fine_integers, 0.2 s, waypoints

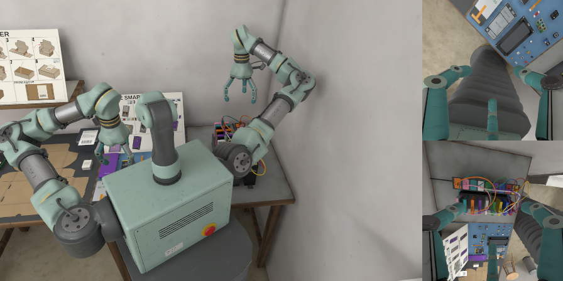R 352 -502 389, -14 0 -99, -64 77 9, 107, tips 0 -60 146, 54 31 147, -54 31 147. L 318 41 339, 0 0 -100, 74 -67 0, 81, tips 0 48 146, 42 -24 146, -42 -25 147. Base. Camera -401 162 1002, 62 -43 -66, -55 -83 2
35158,-50248,38866,10288,-28307,-755,10687,0,-6009,14643,5396,3094,14684,-5370,3101,14674,31817,4106,33935,28679,12734,-2,8106,0,4849,14632,4175,-2424,14634,-4218,-2457,14651,0,0,0

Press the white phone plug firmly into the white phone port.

36113,-48061,35704,9549,-27828,1104,10130,0,-5935,14641,4996,2894,14684,-5054,2945,14675,31849,4132,33919,28678,12739,-7,8135,0,4876,14634,4196,-2434,14669,-4196,-2448,14694,11,24,1
